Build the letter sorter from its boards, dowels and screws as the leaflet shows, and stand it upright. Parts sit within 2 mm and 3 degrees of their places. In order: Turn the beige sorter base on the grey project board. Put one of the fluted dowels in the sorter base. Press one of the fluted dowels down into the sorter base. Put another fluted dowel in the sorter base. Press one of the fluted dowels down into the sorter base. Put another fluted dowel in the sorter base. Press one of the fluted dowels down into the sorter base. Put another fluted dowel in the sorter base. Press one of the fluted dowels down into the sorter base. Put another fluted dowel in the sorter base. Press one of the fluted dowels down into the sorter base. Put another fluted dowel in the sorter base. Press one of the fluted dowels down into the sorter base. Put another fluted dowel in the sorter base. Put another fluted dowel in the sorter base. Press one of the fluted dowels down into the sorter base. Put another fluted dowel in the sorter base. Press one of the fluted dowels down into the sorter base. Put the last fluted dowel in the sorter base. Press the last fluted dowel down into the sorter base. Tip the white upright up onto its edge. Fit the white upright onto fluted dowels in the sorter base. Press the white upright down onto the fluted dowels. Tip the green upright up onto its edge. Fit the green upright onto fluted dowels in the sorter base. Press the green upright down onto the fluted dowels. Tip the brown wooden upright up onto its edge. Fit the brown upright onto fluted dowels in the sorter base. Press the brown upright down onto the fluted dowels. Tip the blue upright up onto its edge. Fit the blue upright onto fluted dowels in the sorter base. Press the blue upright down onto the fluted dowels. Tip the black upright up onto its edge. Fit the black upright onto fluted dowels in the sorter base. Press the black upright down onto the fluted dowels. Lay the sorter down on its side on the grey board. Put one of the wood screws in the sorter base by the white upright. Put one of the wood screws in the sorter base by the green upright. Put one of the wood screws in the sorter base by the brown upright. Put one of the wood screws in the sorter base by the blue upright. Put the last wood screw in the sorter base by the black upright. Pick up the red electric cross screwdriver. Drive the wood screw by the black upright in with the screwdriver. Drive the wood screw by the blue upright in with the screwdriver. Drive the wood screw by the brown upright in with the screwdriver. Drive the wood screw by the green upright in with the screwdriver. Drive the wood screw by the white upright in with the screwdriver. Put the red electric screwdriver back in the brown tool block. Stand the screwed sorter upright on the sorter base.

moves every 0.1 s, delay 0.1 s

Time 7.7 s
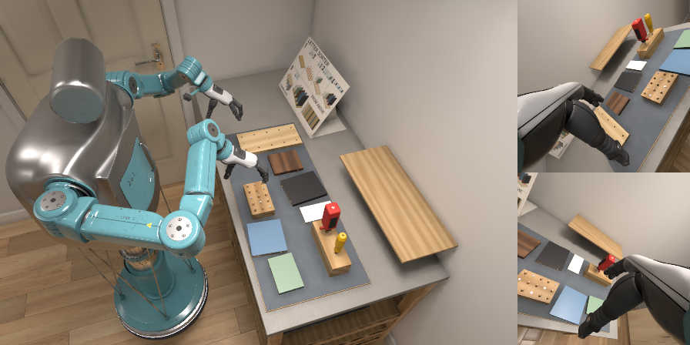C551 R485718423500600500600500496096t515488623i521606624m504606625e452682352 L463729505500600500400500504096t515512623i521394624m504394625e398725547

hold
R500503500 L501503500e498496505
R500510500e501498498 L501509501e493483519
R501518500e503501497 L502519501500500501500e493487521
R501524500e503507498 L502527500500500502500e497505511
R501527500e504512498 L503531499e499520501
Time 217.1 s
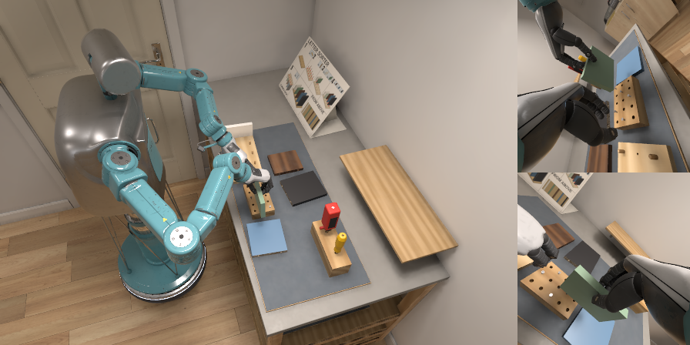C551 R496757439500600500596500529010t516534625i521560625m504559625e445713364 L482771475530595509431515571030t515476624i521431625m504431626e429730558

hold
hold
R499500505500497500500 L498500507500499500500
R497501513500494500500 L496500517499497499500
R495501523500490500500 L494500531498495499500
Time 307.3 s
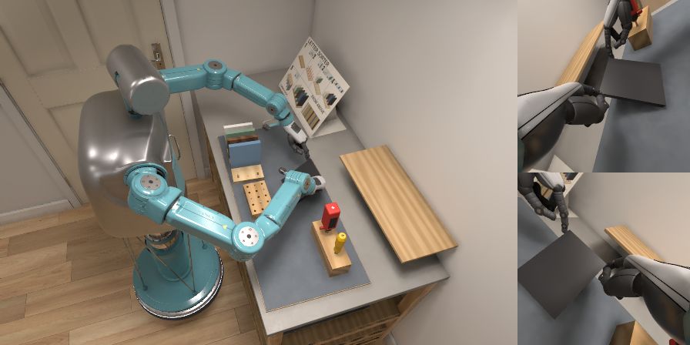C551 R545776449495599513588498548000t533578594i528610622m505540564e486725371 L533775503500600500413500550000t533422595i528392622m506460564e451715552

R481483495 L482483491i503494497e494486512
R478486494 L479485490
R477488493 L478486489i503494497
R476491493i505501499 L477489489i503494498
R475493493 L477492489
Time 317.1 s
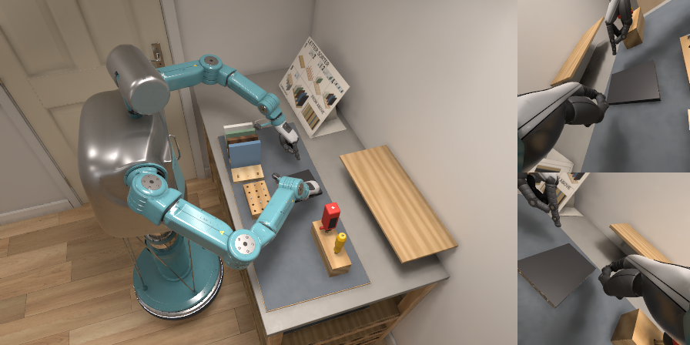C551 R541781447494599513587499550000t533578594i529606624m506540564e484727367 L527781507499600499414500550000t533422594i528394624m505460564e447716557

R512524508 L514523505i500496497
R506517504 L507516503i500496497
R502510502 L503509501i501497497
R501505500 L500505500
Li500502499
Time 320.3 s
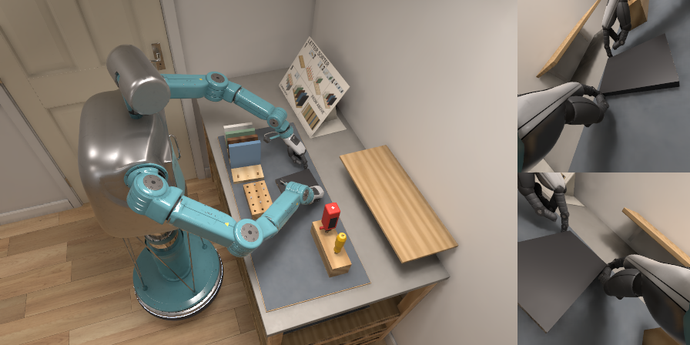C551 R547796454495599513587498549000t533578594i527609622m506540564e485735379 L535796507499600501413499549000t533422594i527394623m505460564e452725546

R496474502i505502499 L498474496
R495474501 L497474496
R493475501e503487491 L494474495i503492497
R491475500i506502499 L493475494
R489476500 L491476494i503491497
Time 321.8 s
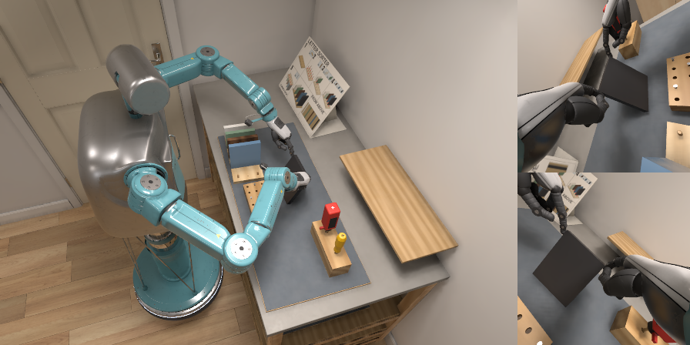C551 R529767446496599513588497548000t533578594i528610620m506540564e482723360 L516766500499600501413499549000t533422594i528390622m505460564e444707562

R475498495 L478496487i505491495
R479500497 L483498489e496497505
R484501498i507499501 L487499491i506491495e499497501
R488502500 L490500492i506490495e499498501
R491502501 L494500493i506491496
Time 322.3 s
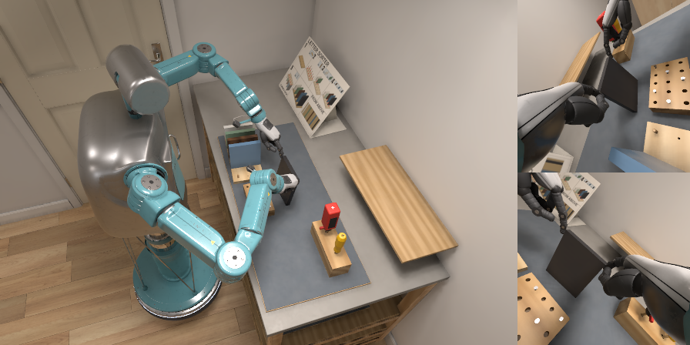C551 R519765442497599514588496548000t533578594i529611621m506540564e478722354 L506765496500600501413499548000t533422594i528391621m505460564e442706566

hold
R496501504i507499500 Li507491496
L500500496i507490496
Li507490495
R496501504i507500499 L499500495i507489495
R494501503 L497500494
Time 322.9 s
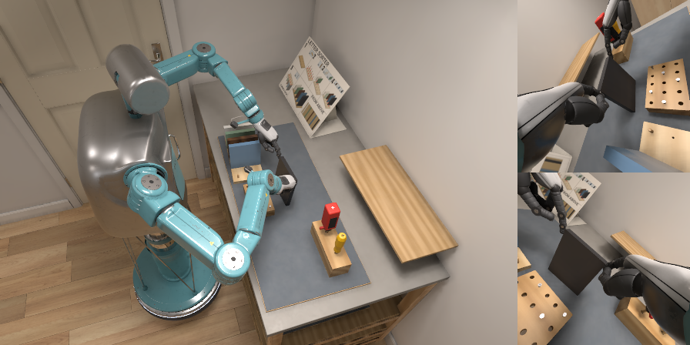C551 R517765442496599514588497547000t533578594i529611622m506540564e477722353 L504765496500600501412499548000t533422594i528391622m505460564e441706566

R491501501i507499499 L494500493
R489501501i507498500 L493500493i507489494
R489501501 L493500493i507490494
R489501501 L493500492
R490501501i507498500 L493500493i506489494
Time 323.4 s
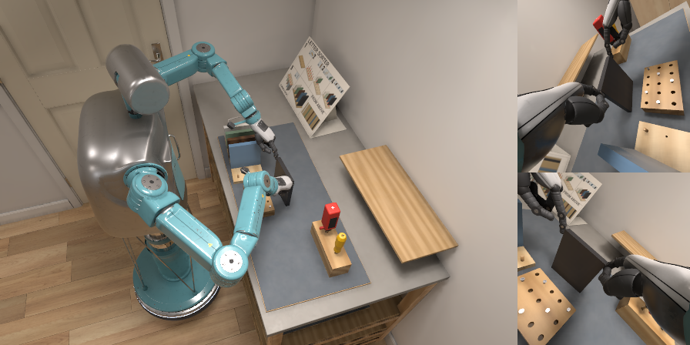C551 R514765440496599514588497547000t533578594i529610621m506540564e476722351 L501765494500600501413499549000t533422594i529391622m505460564e440706567

L495500494
R495501504 Li505488494
hold
hold
R497501503i508499500 Li505489495
L500500497
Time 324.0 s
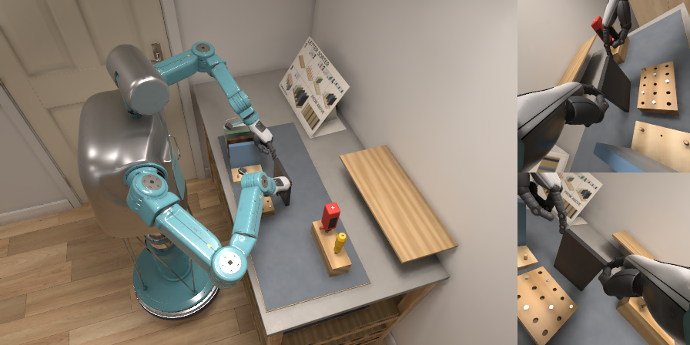C551 R512765440496599513588497547000t533578594i528609621m506540564e475722350 L499765494499600501413499549000t533422594i529391621m505460564e440706567

R498501502 L500500498
R498501501i508500500 L500499499i505489495
R498501501i507501500 L500499499i504490495
R498501501 L500499499
R498500501 L499499500i504492496
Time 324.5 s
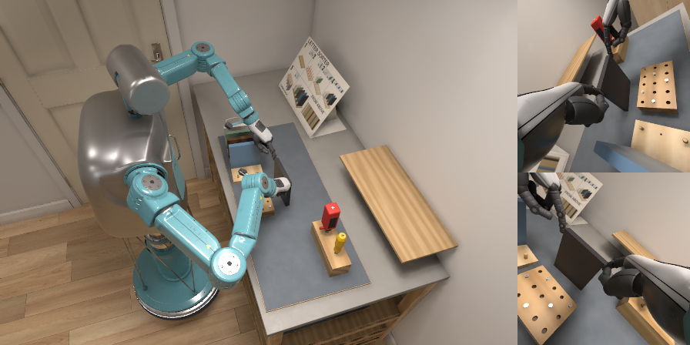C551 R512766439496599514588497548000t533578594i531609622m506540564e475722349 L499765494499600501413499549000t533422594i530387620m505460564e440706567

R499500501i505500499 L499499500i503493497
R499500500i504500499 L499498501
R500500498 L499498502
R501499495i503501499 L498498505
R503496493e498492494 L497496507i501497498
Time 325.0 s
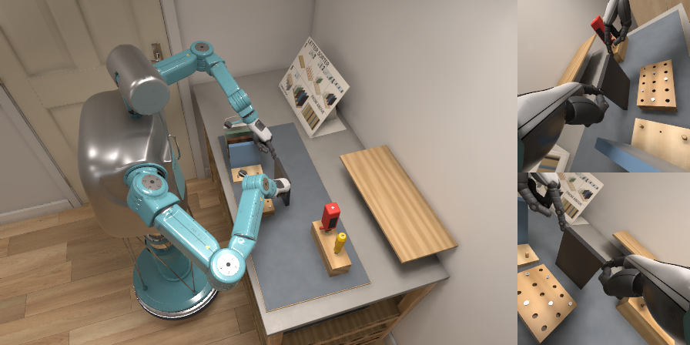C551 R512766438495599514587497549000t533578594i534609621m506540564e474721349 L498765496499600501413499549000t533422594i531383619m505460564e439706568

R503488493i497501500 L497488507i500501500
R502479495i494500500 L498479506i497506503
R502475496 L499474504i497508504e496484503
R501476497i497500500 L499476502e497485502
R500486498 L499486501e499491500
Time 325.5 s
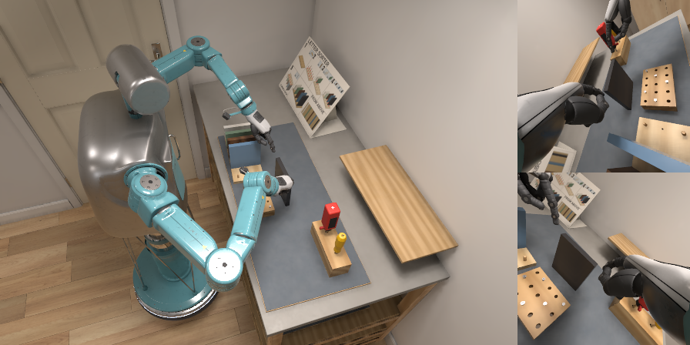C551 R514757435495599514587497550000t533578594i529609621m506540564e473716346 L497756498500600501413499550000t533422594i530388621m505460564e436702571

R500495500 Le499497501
L500500500
hold
hold
hold
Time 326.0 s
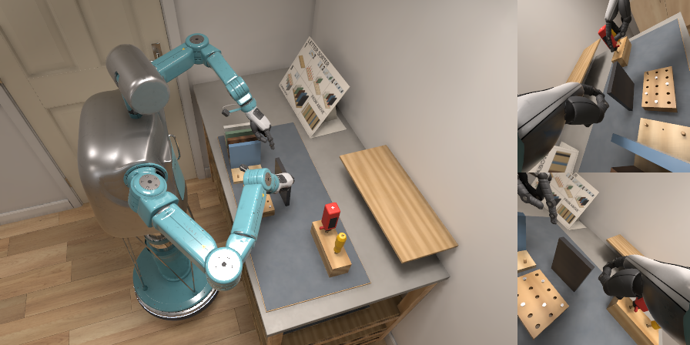C551 R513754435495599514587497550000t533578594i529610621m506540564e473715346 L497753499499600501413499550000t533422594i529390621m505460564e436699571

hold
Lt500503503i499501500m500500501
Lt499517517i497502501m500503512
Lt494541530i495503502m499487544
Lt488577526i494506503m499453557
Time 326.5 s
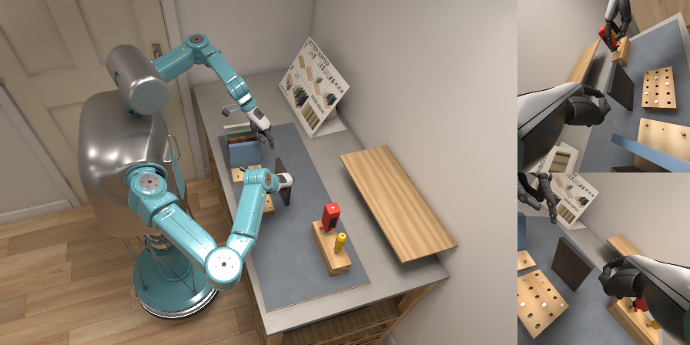C551 R513754435495599514587497550000t533578594i529610621m506540564e473715346 L497753499499600501413499550000t532432605i527391622m506463573e436699571

Lt486571512i495504502m499441543
Lt488546499i497501501m500455517
Lt493521495m500479502
Lm500486499
hold
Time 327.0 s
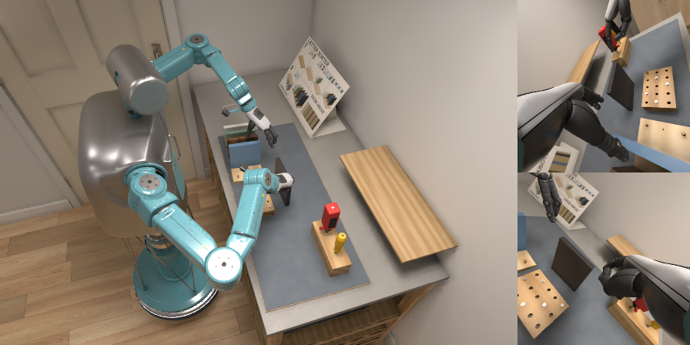C551 R513754435495599514587497550000t533578594i529610621m506540564e473715346 L497754499499600501413499550096t516510624i521395625m504402626e436699571

hold
Rt500496506i499500501m500499503
Rt498478520i497498502m500496517
Rt491445531i495497502m499519548
Rt487429524i494496502m499550555
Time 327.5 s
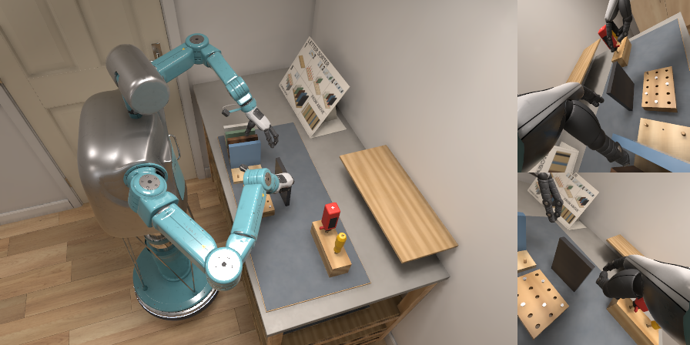C551 R513754435495599514587497550000t532565608i527609622m506537576e473715346 L497754499499600501413499550096t515512623i521396625m504394625e436699571

Rt485434508m499561539
Rt490459497m499543512
Rm500525501
Rt498493498
hold
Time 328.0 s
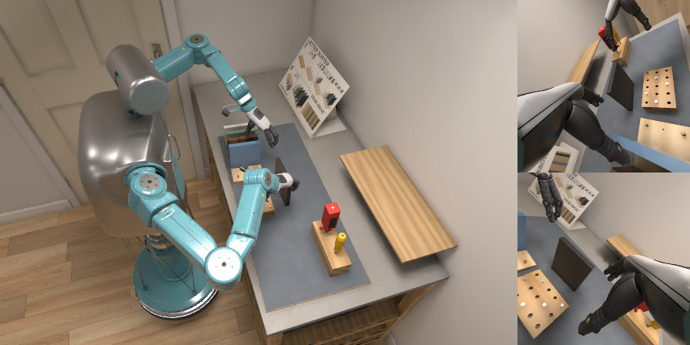C551 R513754435495599514587497550096t516490623i522606624m504603626e473715346 L497754499499600501413499550096t515512623i521396625m504394625e436699571

hold
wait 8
R501500504501501500500t500510501i500490501m500495499 Lt500490501i500505500m500506500
R502500510502502501500t500515501i500484501m500489499 Lt500484501i500511500m500511500
R504499519503503502500t500515501i500485501m500489500 Lt500484501i500510500m500513500
R506499525505504503500t500513500i500487500m500488500 Lt500486500i500507498m500513500
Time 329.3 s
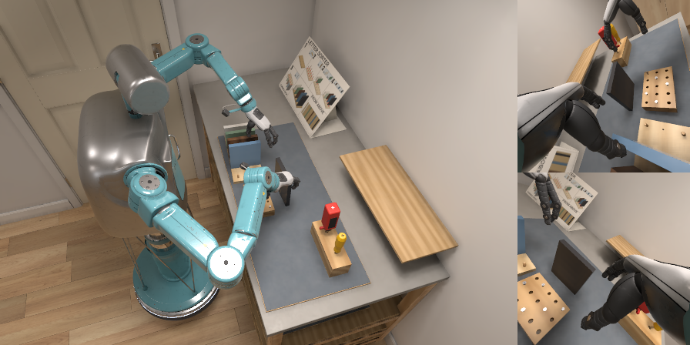C551 R514754438495599515588497548081t516500624i521593625m504598625e475715347 L497753499499600501413499550081t515500624i521406627m504402625e436699571

R506498530506505504500t500513500i500487500m500488500 Lt500486500i500508499m500512500
R506499532506506504500t500512500i500489500m500488500 Lt500487500i500512500m500512500
R506499533506506503500t500505500i500495500m500488500 Lt500488500i500513500m500512500
R506499533507506503500t500503500i500497500m500495500 Lt500490500i500513500m500512500
R506499531507506503500t500502500m500495500 Lt500497500i500508500m500507500
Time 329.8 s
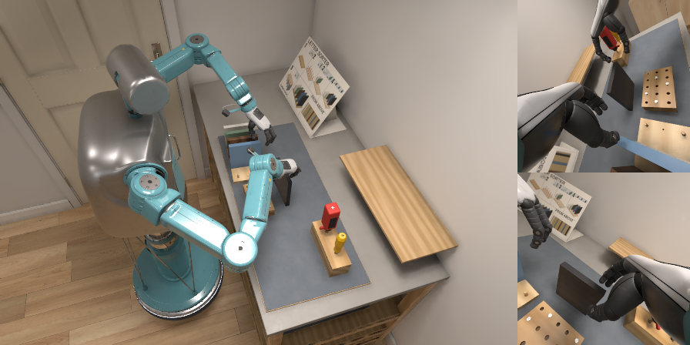C551 R517754455490596526592499539049t516515624i521578625m504580625e482719360 L497754499499600501413499550044t515480624i521422625m504422625e436699571

R506501528506505503500t500503500i500496500m500499500 Lt500497500i500503500m500501500
R504504522504504502500t500501500i500499500m500498500 Lt500501500i500501500m500501500
R503506515503503501500t500505500i500497500m500498500 Lt499500500
R502507507t499500500i500502500 Lt500492498i500506499m500504499
R500506502i500502500e500500500 Lt500499500i500501500m500502500
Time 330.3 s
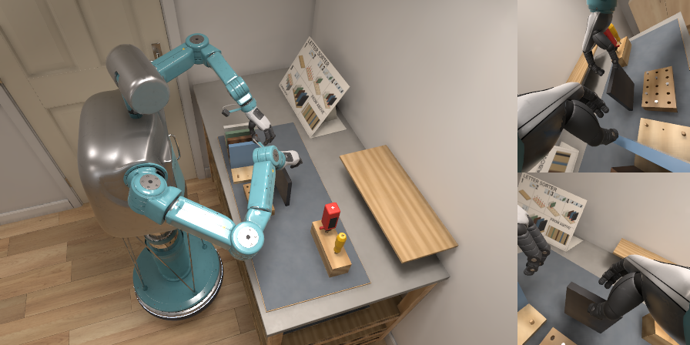C551 R520755467488593535595500532041t515519624i521574625m504577625e486724370 L497754499499600501413499550035t515477624i521428625m505427625e436699571

R500503500500500500500t500498500 Lt500498500i500501500
R500501499 Lt501492498i500505499m500503499
Lt500500501i501500500m499500500
Lt500494499i500504500m500502500
Lt499505501i500498501m500500501
R500501500
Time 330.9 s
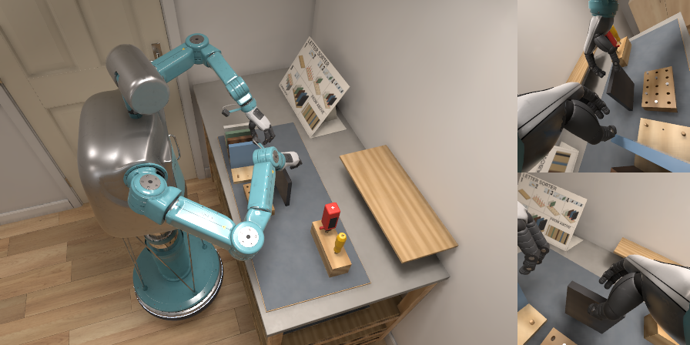C551 R519756467488593535595500532044t515517624i521576625m504576625e486724371 L497754499499600501413499550025t515471624i521432625m504430625e436699571

R500504500
R500507500
R500511500
R499513501501500501500
R500514500
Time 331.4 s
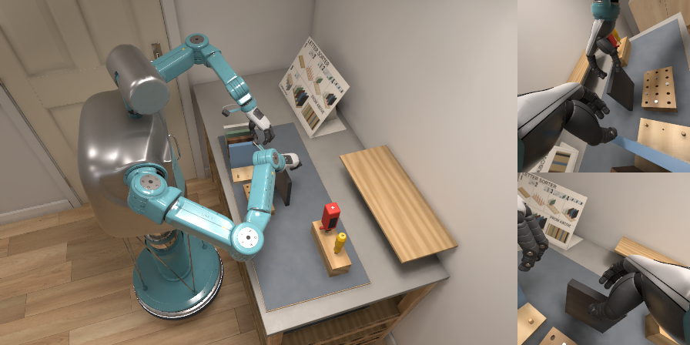C551 R519759467488593535595500532044t515517624i521576625m504576625e486725370 L497754499499600501413499550029t515475624i521431625m504431625e436699571

R500512500
R500509500
R500505500
hold
R500501500
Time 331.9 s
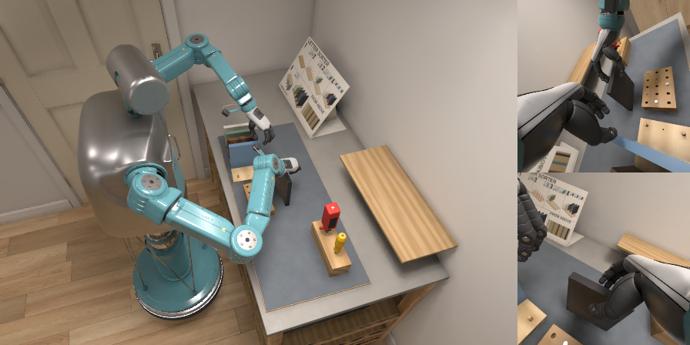C551 R519765467487592536595500532044t515517624i521576625m504576625e485728370 L497754499499600501413499550029t515475624i521431625m504431625e436699571

Rt500503500i500497500m500497500
Rt500505500i500495500m500495500
Rt500505500i500495500m500495500
Rt500505500i500495500m500495500
Rt500504500i500495500m500495500
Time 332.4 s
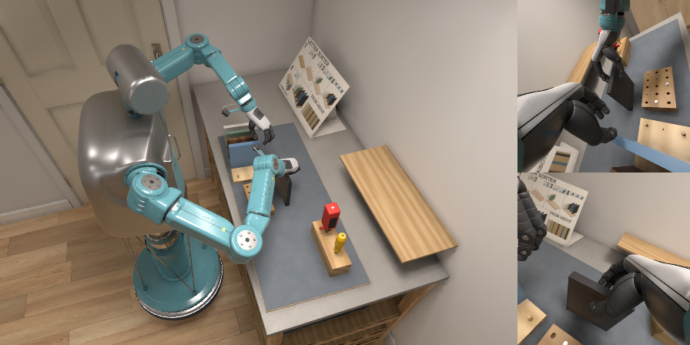C551 R519765467487593536595500532034t515522625i521571625m505571625e485728370 L497754499499600501413499550029t515475624i521431625m504431625e436699571

Rt500504500i500495500m500495500
Rt500505500i500495500m500495500
Rt500505500i500495500m500495500
Rt500505500i500495500m500495500
Rt500505500i500495500m500495500
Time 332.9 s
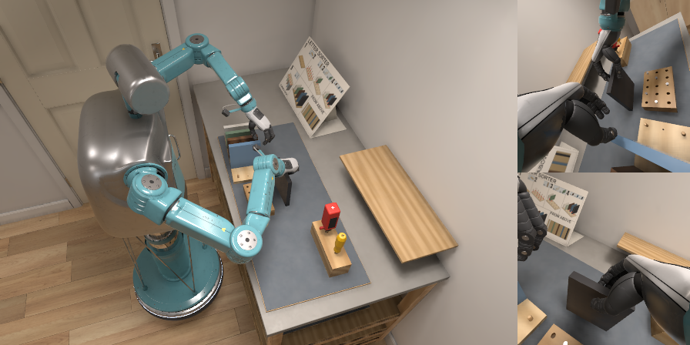C551 R519765467487593536595500532019t516529625i521563625m505563625e485728370 L497754499499600501413499550029t515475624i521431625m504431625e436699571

Rt500505500i500495500m500495500
Rt500505500i500495500m499500500
Rt500508498i499496499m500498499
Rt501515494i499492496m500495497
Rt502521491i499487494m500492496
Rt502520493
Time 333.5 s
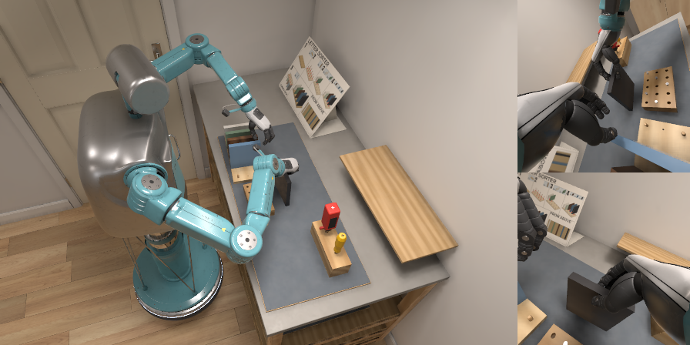C551 R519765467487593536595500532012t515533625i521559626m504560625e485728370 L497754499499600501413499550029t515475624i521431625m504431625e436699571

Rt502520493
hold
hold
hold
hold
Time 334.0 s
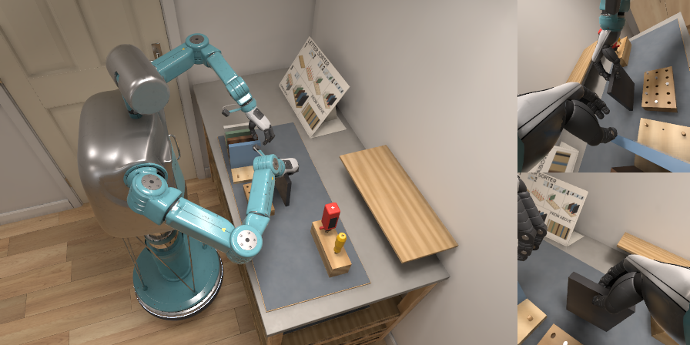C551 R519765467487593536595500532011t515534624i521559625m504560625e485728370 L497754499499600501413499550029t515475624i521431625m504431625e436699571

hold
hold
hold
hold
hold
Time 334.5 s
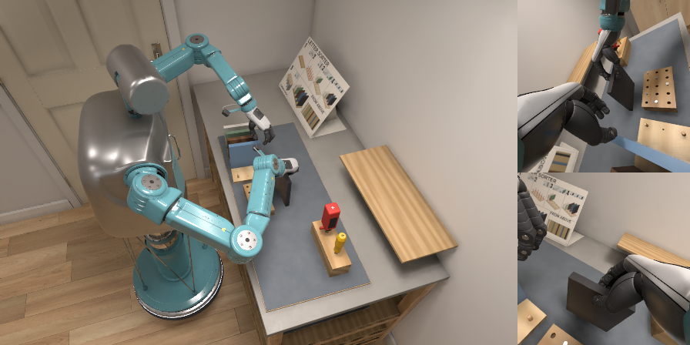C551 R519765467487593536595500532011t515534624i521559625m504560625e485728370 L497754499499600501413499550029t515475624i521431625m504431625e436699571

hold
hold
R500496500 L499500506500499500500
R500492500500499500500 L498500513501498501500
R498485501500498499500 L497500523502496502500
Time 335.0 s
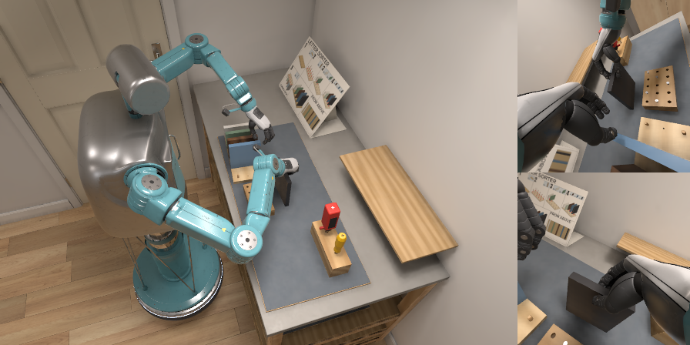C551 R519764467487592536595500532011t515534624i521559625m504559625e485728370 L497754500499600501413499549029t515475624i521431625m504431625e435700572

R496481502500496499500 L496499530503495503500
R494477504500492500500 L495499534504495503500
R491477506500487500500 L496500534504495503500
R488477508500484500500 L497500526503496502500
R486478509500483500500 L497500517502497502500
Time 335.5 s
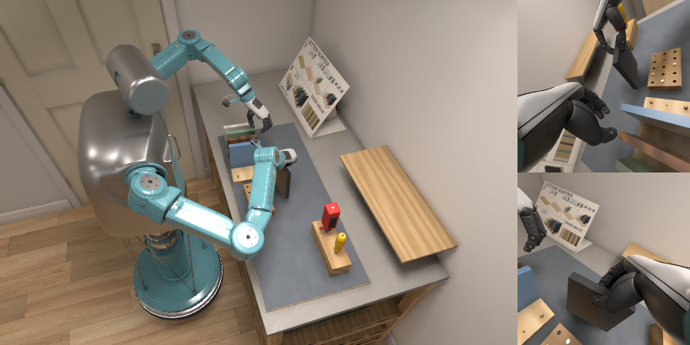C551 R516754469483593533589500546011t515534624i521559625m504559625e486723370 L495753516494600506409492541029t515475624i521431625m504431625e427699577

R486479510500482500500 L498500508
R486481510500481500500e505488506
R486486510500482501500e505490507
R486490509500482501500 L500500500e501496499
R485495509500482500500
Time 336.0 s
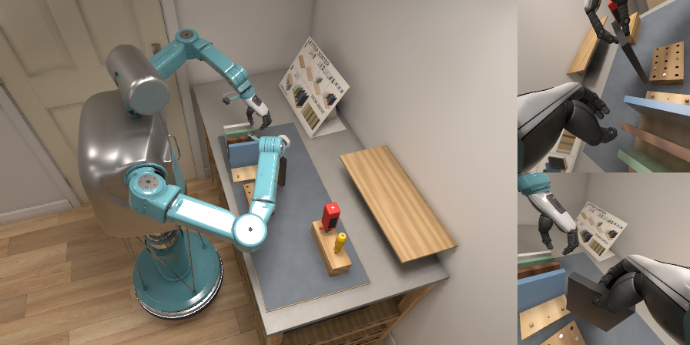C551 R508745474473593526569500572011t515534624i521559625m504559625e489718373 L494753519493599507409490539029t515475624i521431625m504431625e425699578

R485498510500482500500
R485500510500482500500
R486500510500482500500
R485500510500482500500
R485500510500482500500
